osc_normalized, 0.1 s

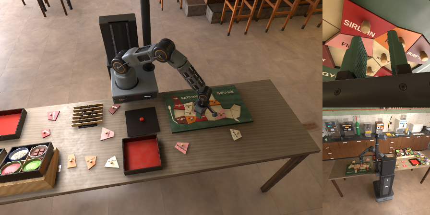R 353 437 68, 0 0 -100, 63 -77 0, 32. Base. Camera 1135 42 1148, -63 11 -77, 18 98 0

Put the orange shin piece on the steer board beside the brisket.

[0.022, -0.162, 0.038, 0.003, -0.002, -0.009, 0.33, 0.000, 0.000, 0.000]
